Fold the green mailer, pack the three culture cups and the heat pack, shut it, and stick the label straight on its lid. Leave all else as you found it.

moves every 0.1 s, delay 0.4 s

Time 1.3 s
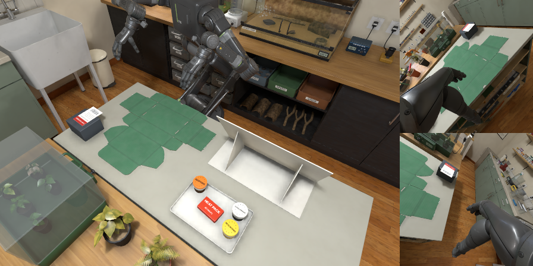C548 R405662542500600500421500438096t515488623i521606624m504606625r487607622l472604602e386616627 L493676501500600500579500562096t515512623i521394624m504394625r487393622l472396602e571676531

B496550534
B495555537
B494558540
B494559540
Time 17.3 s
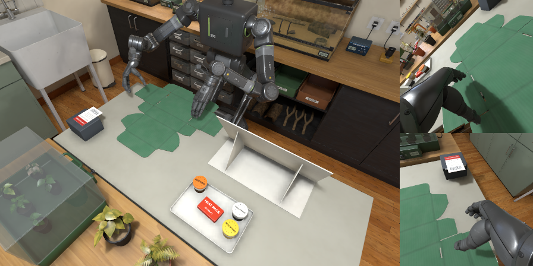C548 R419689503541580457409536480073t515504625i521593626m504593625r488595622l472596607e427676600 L503700479500600500564500576096t515512623i521394624m504394625r487393622l472396602e590687491

R491500479494516488500t500501499i500497500m500495500r500496500l500496501 L480500535497503503500
R490502479495513491500t500500499m500495500r500495500l500495501 L482503530496503503500
R490503479496511492500t500503500i500497500m500495500r500495500l500496501 L484507525497503503500
R491505480496510492500t500505500i500497500m500495500r500495500l500495500 L486511521497503504500
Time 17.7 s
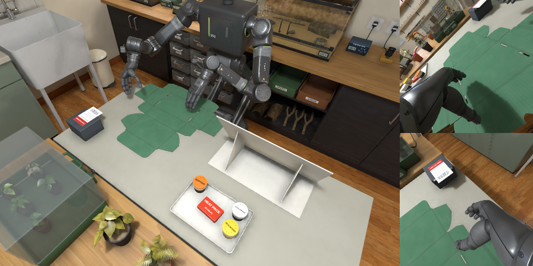C548 R416687497539568437414551502070t515506625i521590626m504591625r488591622l472593608e429679596 L497700491498600498567503574096t515512623i521394624m504394625r487393622l472396602e583690494

R492505482496509492500t500505500i500497500m500496500 L491512515496502504500
R494506485497509492500i500497500m500495500r500495500l500495500 L495512510495501505500e506505505
R496508486497509491500t500504500i500496500 L500509506495500506500
R497512488497509490500t500504500m500495500r500495500l500496500 L502509504495500506500
